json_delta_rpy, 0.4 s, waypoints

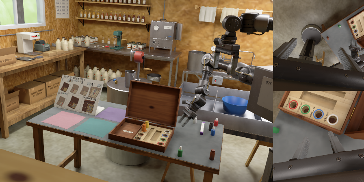R 329 -535 125, 56 -7 -82, -13 -99 0, 50. L 452 -70 654, 0 0 -100, 0 -100 0, 110. Base. Camera 1311 874 924, -38 -87 -32, -92 38 6

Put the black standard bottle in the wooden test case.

{"right": {"position": {"x": -156.4, "y": -7.1, "z": -3.8}, "rotation": {"roll": -0.3, "pitch": -0.4, "yaw": 29.5}}, "left": {"position": {"x": 0.0, "y": -0.1, "z": 0.0}}}
